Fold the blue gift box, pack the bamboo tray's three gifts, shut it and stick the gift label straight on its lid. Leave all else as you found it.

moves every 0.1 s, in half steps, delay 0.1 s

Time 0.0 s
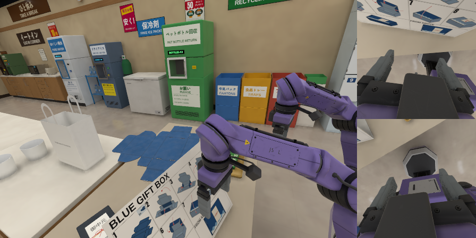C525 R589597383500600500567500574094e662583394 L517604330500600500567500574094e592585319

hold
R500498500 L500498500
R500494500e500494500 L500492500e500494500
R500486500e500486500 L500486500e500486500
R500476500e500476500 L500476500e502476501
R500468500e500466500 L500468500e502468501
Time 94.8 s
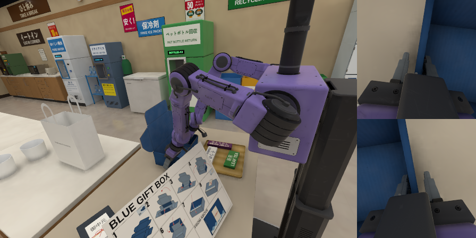C525 R502655489471590534545482587033e555530475 L471655428457590504546518587033e503530391

R498520501 L498520499
L499520502
R496520499 L499520504
R497520497 L501520504
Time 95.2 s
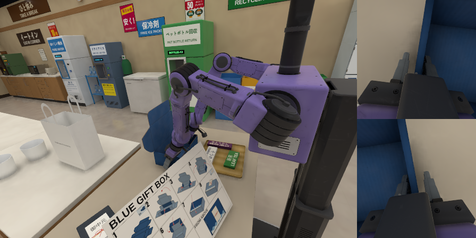C525 R502655488471590534545482587032e555531475 L471655428457590504546518587032e503530391

R495520496
L500520506
hold
hold
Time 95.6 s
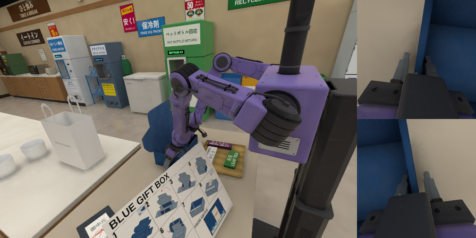C525 R502655488471590533544482588032e555531475 L471655428457590505546518587032e503530391

hold
hold
R496510499504502501508 L499510502498498506508
R496502499 L499502502
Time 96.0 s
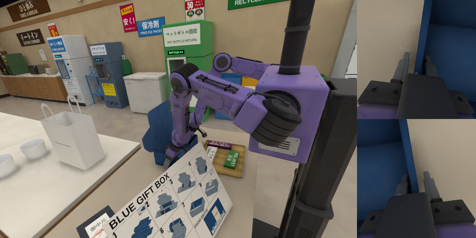C525 R502655488471590533544482588032e555531475 L471655429457590505547517587032e503530391

R496496499 L499496502
R495490496501502502500 L501492504501498504500
R498490493491502504500 L507490506507498496500
R501490490479502502500 L513490506514496485500
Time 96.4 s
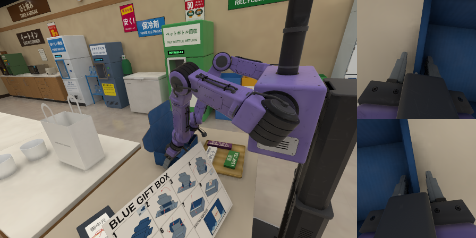C525 R502654488471590533545482588040e555530475 L471654429456590504546518587040e504529391

R504490487470500502500 L515490504520496479500
R504492485466500503500 L517492505522496475500
R503494488474500503500 L513494504518498480500e472494459
Le481498472
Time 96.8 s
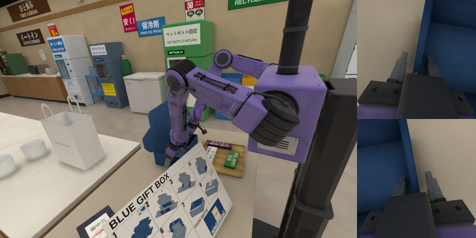C525 R503652486470593520545496589040e558528480 L474652429466593513545504589040e501527386

hold
hold
hold
hold
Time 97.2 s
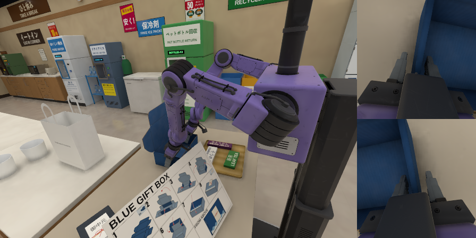C525 R503652485469594516545500589040e560527483 L474652430470594516545500589040e499526383

hold
R500502500500500500535 L500502500500500500540
L500502500500500500540
L500500500500500500536
hold
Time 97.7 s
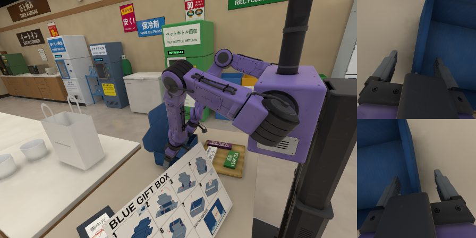C525 R503652485469594516545500589075e560527483 L474652430470594516545500589080e499526383

hold
hold
R498496499 L500498500
R493476504499500496500e514490516 L493480502499500498500
R486448506496500491500e532484540 L488456505495500495500
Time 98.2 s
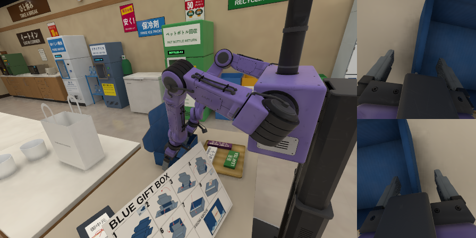C525 R502652485469594516545500589075e560527483 L474652430470594516545500589094e499526382

R489410501489496478500e557482572 L486422504490500485500e475472433
R502386484485488465500e566482576 L487398501485506473500
R526392443485464463500e559478558 L483388485481526470500
R550416404489442466500e540476530 L476394468481548472500
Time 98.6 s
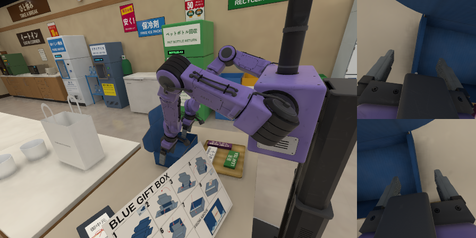C525 R501638485481597511543498590075e567524492 L472640431477597510546501589094e496522374

R564446381494424476500e525474509 L467410455484564481500
R571466379498416483500e515478500 L461428448487574488500
R573482394501414488500e510486501 L459440447490576493500
R575490411501414490500 L459446447491578495500
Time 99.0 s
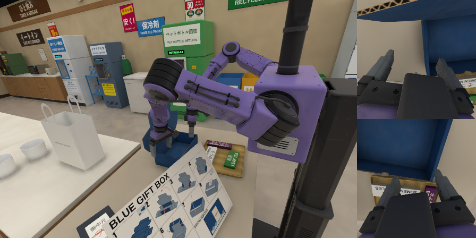C525 R511629467492600502504498600075e572520495 L467625424491599507573502568094e490522356

R573496431501414490500 L459448447492578498500
R572500443502412492500 L457448446492578498500
R571504455502412492500e514508518 L457448445492578498500
R570508463502414494500e514514523 L457446446492578498500
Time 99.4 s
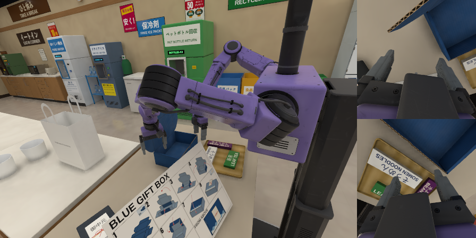C525 R522628456496600500457498590075e574519496 L460617415495600506595503531094e488524343

R568508473502418494500e516516525 L457448446492578498500
R564510480502422494500 L459448447492578498500
R554508486501434496500 L460452449492574498500
R543508489501448496500 L463454452492568498500e500514469
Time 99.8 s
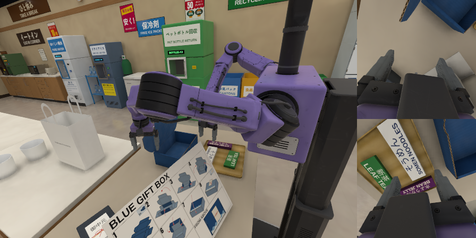C525 R533630452499600500422499562075e577521499 L453608407498600503599502488094e488526334

R527504493501468498500 L468462460494556498500
L476470468494544498500
L483482479496528499500
hold
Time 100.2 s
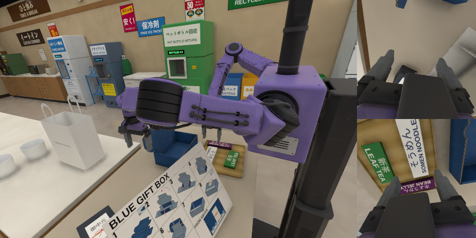C525 R537630450500600500412500547075e578522501 L448602401500600500591500459094e488528330

L497496497
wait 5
L502498501
hold
hold
hold
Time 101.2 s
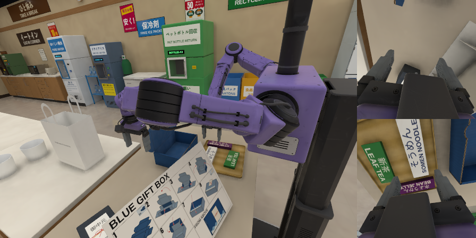C525 R537630451500600500412500547075e578522501 L447602400500600500589500455094e488528329

R496522491500498500490
R489546480500496500500
R482574468500494500500e441554473
R478590461500492500500
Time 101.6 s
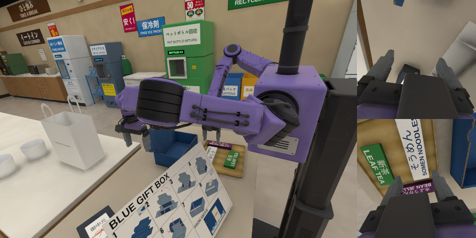C525 R536634449500600500411500546065e575523500 L448601400500600500589500455094e488527329

R478590459
R481580464500494500500
R486552475
R493528488
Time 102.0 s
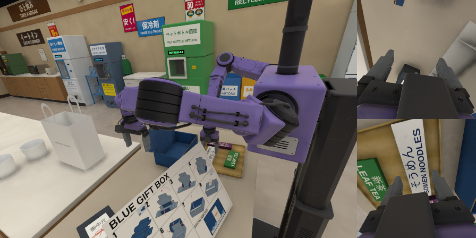C525 R532648443501600500410500543065e565533494 L447602400500600500589500455094e488527329

hold
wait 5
R502498501
hold
hold
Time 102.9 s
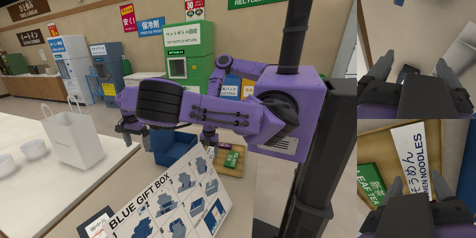C525 R532650442500600500409500542065e563536492 L447602400500600500589500455094e488527329

hold
R502510501
R502520501
R504528501e495526503
R502528501e495528503
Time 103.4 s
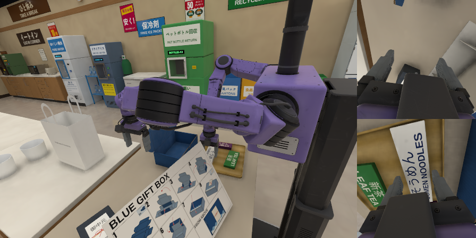C525 R532652442500600500409500542065e563536492 L447601400500600500589500455094e488527329

R502522501e497522503
Re498508499
R500504500
hold
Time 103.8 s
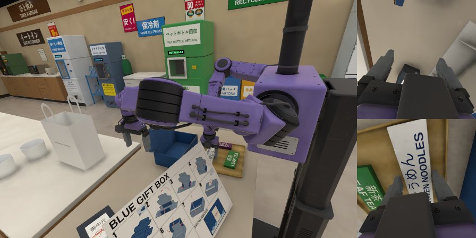C525 R532655442500600500409500542065e562540492 L447602400500600500589500455094e488527329

hold
hold
R500500500498500499497
hold
R500500500500500500497
